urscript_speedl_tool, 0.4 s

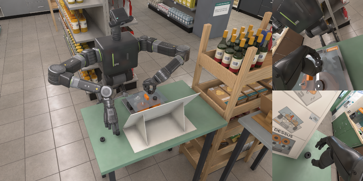R -134 924 805, 0 100 0, 22 0 -98, 44, tips 15 17 124, 24 77 125, 6 77 125, -10 40 66, -21 39 59. L 86 894 1103, -1 100 0, 72 1 -69, 21, tips 14 -29 124, 23 -64 125, 7 -66 125, -10 -43 56, -22 -41 51. Base. Camera 992, -1 63 78, 100 1 0

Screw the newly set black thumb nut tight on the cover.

speedl(in_tool([-0.002, 0.000, 0.000, 0.00, 0.00, 0.00]), a=5) # right
rq_move(137) # right
set_thumb([0.000, 0.000, 0.000]) # right
set_index([0.000, 0.000, 0.000]) # right
set_middle([0.000, 0.000, 0.000]) # right
set_ring([0.000, 0.000, 0.000]) # right
set_little([0.000, 0.000, 0.000]) # right
speedl(in_tool([-0.002, -0.002, 0.000, 0.01, 0.01, 0.43]), a=5) # left
rq_move(188) # left
set_thumb([0.000, 0.036, 0.009]) # left
set_index([0.002, -0.018, 0.004]) # left
set_middle([0.001, -0.025, 0.007]) # left
set_ring([0.000, 0.000, 0.000]) # left
set_little([0.000, 0.000, 0.000]) # left
set_base([0.000, 0.000, 0.000])
